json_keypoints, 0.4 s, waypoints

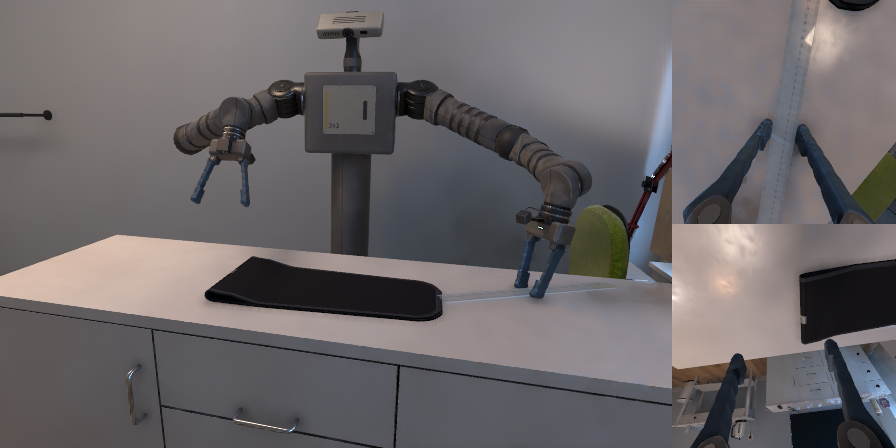R 572 -272 186, 50 -3 -86, 7 100 0, 121. L 608 487 17, 9 -21 -97, -93 -38 0, 37. Camera 1559 168 391, -96 -14 -25, -14 99 1
{"right": {"points": [512.1, -267.5, 289.9, 567.5, -342.2, 186.2, 577.4, -201.1, 186.3]}, "left": {"points": [598.0, 511.9, 134.2, 582.0, 475.8, 17.4, 634.8, 497.3, 17.4]}}

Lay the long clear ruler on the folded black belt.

{"right": {"points": [512.6, -267.3, 289.8, 568.0, -342.1, 186.1, 577.9, -201.0, 186.2]}, "left": {"points": [598.8, 508.8, 145.2, 588.4, 475.0, 28.4, 629.8, 491.8, 28.3]}}
